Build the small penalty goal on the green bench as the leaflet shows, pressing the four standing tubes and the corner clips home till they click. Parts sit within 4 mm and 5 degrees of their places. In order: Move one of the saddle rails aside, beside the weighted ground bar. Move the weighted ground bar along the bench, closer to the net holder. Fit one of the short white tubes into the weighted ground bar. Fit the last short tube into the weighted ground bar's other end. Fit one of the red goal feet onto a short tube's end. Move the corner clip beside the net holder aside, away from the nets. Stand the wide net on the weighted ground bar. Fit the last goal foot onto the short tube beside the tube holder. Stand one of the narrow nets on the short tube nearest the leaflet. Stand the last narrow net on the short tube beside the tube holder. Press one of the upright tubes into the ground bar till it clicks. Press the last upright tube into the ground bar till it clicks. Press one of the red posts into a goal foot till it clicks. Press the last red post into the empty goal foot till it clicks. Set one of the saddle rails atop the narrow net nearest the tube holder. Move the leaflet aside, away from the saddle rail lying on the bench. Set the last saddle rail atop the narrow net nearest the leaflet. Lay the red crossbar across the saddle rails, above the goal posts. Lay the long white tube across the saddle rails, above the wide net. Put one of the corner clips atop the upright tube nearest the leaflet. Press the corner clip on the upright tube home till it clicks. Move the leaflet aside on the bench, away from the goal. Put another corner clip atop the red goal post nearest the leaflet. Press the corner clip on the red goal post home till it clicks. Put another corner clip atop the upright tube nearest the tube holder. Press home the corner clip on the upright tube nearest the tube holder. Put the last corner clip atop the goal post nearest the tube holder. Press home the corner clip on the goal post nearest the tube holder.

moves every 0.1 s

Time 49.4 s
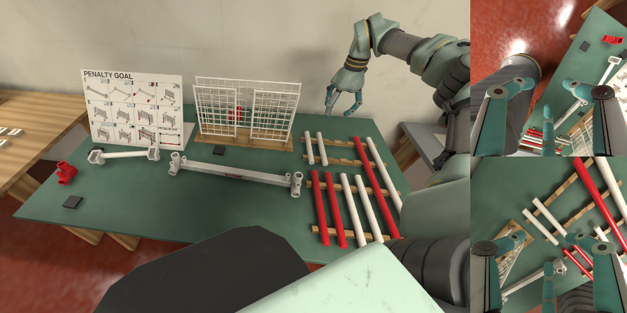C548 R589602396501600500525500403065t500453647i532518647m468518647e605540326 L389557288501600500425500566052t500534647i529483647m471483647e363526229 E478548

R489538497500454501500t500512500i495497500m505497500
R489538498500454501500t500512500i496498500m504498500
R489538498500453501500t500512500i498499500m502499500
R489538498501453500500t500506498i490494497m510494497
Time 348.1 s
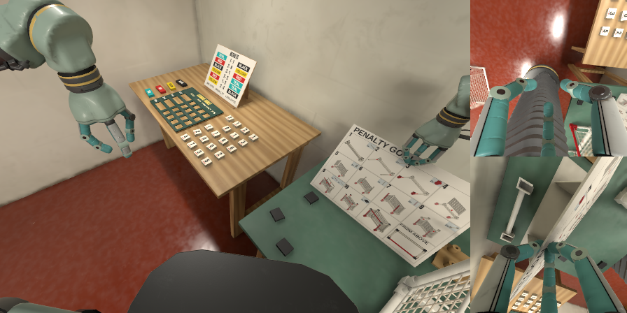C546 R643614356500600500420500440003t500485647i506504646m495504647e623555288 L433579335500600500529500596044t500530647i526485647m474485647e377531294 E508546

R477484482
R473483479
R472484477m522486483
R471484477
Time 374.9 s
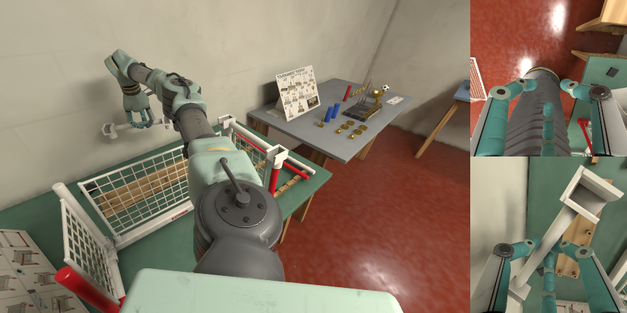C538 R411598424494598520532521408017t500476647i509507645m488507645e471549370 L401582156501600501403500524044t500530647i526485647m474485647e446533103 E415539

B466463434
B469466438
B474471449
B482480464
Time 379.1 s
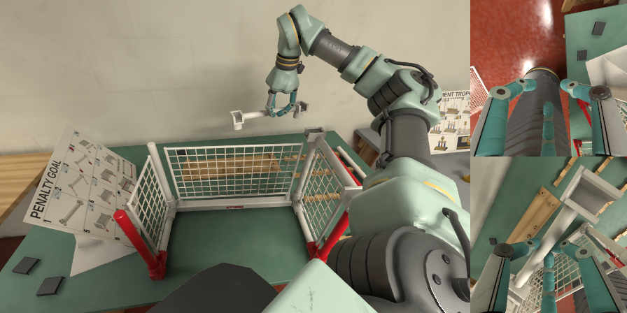C540 R532574394497599515532515406017t500476647i509507645m488507645e585540344 L378581254500600500452500587044t500530647i526485647m474485647e368533184 E462540

R441482457498473501500
R441481457497474501500
R441482458498474501500
R442482458498474501500
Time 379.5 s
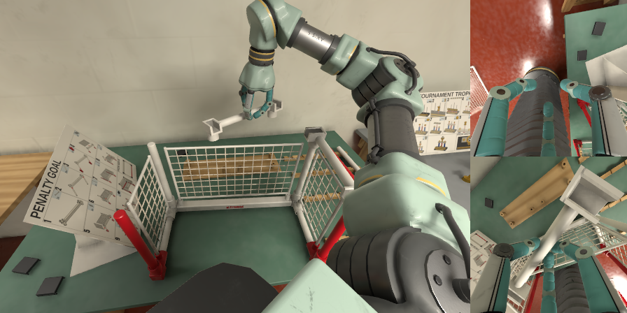C540 R511568380492599510560513421017t500476647i509507645m488507645e576535348 L378581253500600500452500587044t500530647i526485647m474485647e368533184 E462540

R443484458499474502500
R444486459499475502500
R445488459499475502500
R445490460500476502500
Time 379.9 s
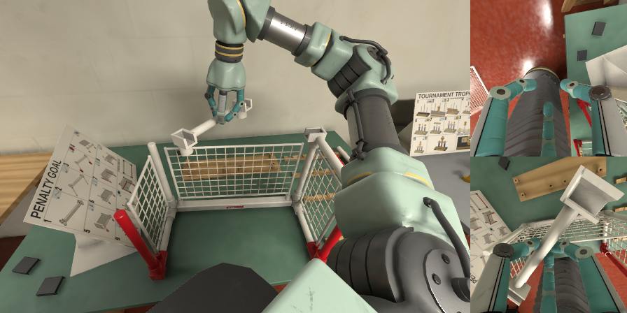C540 R491564365488599506581513443017t500476647i509507645m488507645e562531351 L378581253500600500452500587044t500530647i526485647m474485647e368533184 E462540

R446492461501476503500
R447494462501477503500
R448495462501477503500
R449495462501477503500
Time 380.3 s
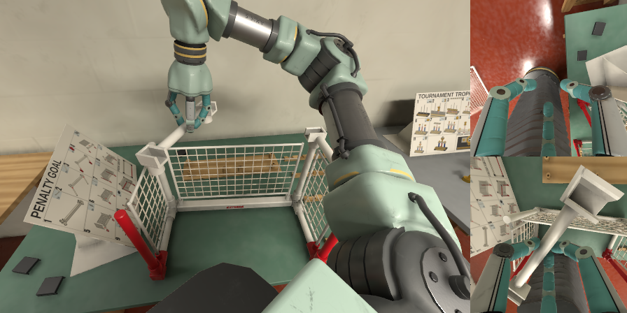C540 R471562352484599503594516469017t500476647i509507645m488507645e546529353 L378581253500600500452500587044t500530647i526485647m474485647e369533184 E462540

R449495462501477503500
R449496462501477503500
R452500464501478503500
R464510473501484503500
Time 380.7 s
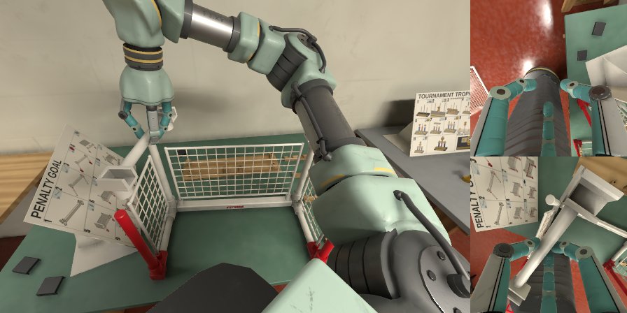C540 R453561339481598500598519497017t500476647i509507645m488507645e529527351 L378581253500600500452500587044t500530647i526485647m474485647e369533184 E462540

R479518484501490502500
R492517493500496502500
hold
hold
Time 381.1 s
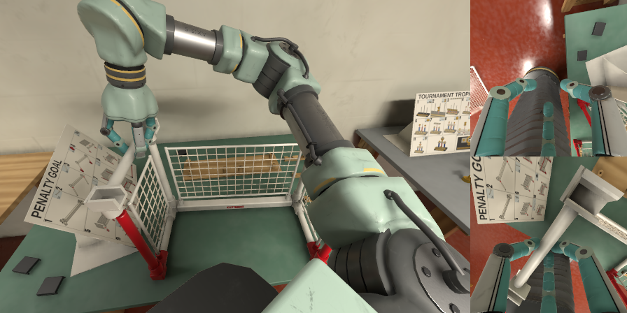C540 R447566334479598499598521505017t500476647i509507645m488507645e524530352 L379581253500600500452500587044t500530647i526485647m474485647e369533184 E462540

hold
hold
hold
hold
R503499501
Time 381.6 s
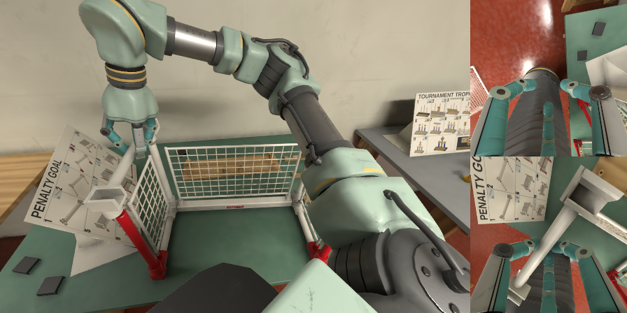C540 R447566334479598499598521505017t500476647i509507645m488507645e524531352 L378581253500600500452500587044t500530647i526485647m474485647e369533184 E462540

R504499501
R504499501
hold
hold
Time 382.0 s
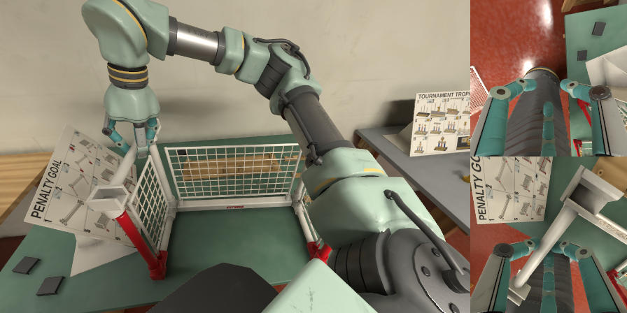C540 R448566335479598499598521505017t500476647i509507645m488507645e525531352 L378581253500600500452500587044t500530647i526485647m474485647e369533184 E462540

hold
R502502501499498502500
R502504502497496504500
R502504502497496504500
R502501502498498503500
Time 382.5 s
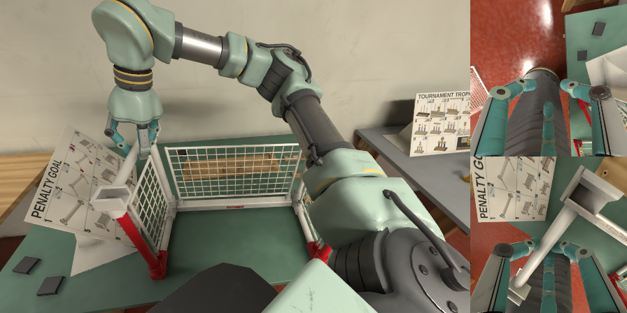C540 R448568335476597496597524508017t500476647i509507645m488507645e527533353 L378581253500600500452500587044t500530647i526485647m474485647e369533184 E462540

hold
hold
hold
hold
R502501499
